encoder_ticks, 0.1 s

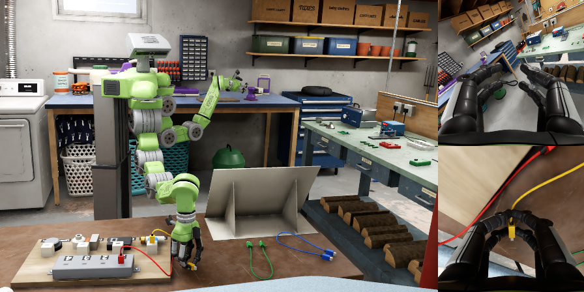R joints 65 18 45 52 62 -148 -56, 306 -665 28, 3 -2 -100, 61 79 0, 0, tips 18 -4 147, 18 6 146, -18 12 145, -18 -9 145. L joints 40 5 76 70 139 81 -133, 496 640 458, 54 83 -10, 71 -52 -48, 29, tips 18 23 147, 18 -23 146, -18 -23 146, -18 23 146. Torso joints 644. Base. Camera 415 -1797 726, -2 97 -26, 100 3 4
2786,2248,2560,2644,2750,362,1408,0,18,-4,147,18,6,146,-18,12,145,-18,-9,145,2504,2109,2912,2850,3625,2975,531,29,18,23,147,18,-23,146,-18,-23,146,-18,23,146,644,0,0,2048

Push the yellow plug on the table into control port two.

2787,2245,2607,2615,2782,325,1439,0,18,28,124,18,-36,113,-18,-29,117,-18,30,117,2504,2108,2912,2850,3625,2975,531,29,18,23,147,18,-23,146,-18,-23,146,-18,23,146,644,0,0,2048
